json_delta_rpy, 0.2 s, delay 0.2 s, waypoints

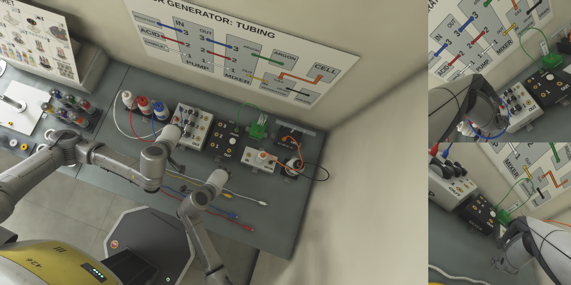R 541 -192 76, 17 -23 -96, 98 -2 18, 9, tips 16 33 134, 17 69 136, 7 47 80, -11 43 71. L 560 24 229, 5 8 -100, -98 -20 -6, 14, tips 15 -30 134, 17 -72 135, 7 -47 80, -11 -44 71. Base. Camera 415 -222 1231, 20 12 -97, 51 -86 0

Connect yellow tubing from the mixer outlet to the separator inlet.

{"right": {"position": {"x": -9.9, "y": -7.7, "z": -4.2}, "rotation": {"roll": -6.7, "pitch": 1.0, "yaw": 2.2}, "thumb": {"thumb_x": -0.6, "thumb_y": -0.3, "thumb_z": 0.4}, "index": {"index_x": -0.6, "index_y": -0.1, "index_z": -0.3}, "middle": {"middle_x": -0.1, "middle_y": 0.0, "middle_z": 0.1}, "ring": {"ring_x": 0.0, "ring_y": 0.0, "ring_z": 0.1}}, "left": {"position": {"x": -38.4, "y": 36.5, "z": -1.3}, "rotation": {"roll": 11.6, "pitch": 2.6, "yaw": -1.4}, "thumb": {"thumb_x": -0.4, "thumb_y": 0.5, "thumb_z": 0.0}, "index": {"index_x": -0.1, "index_y": 0.3, "index_z": 0.0}, "middle": {"middle_x": 0.0, "middle_y": -0.1, "middle_z": -0.1}, "ring": {"ring_x": 0.0, "ring_y": 0.6, "ring_z": -0.5}}, "base": {"forward": 0.0, "left": 0.3, "turn_left": 0.0}}
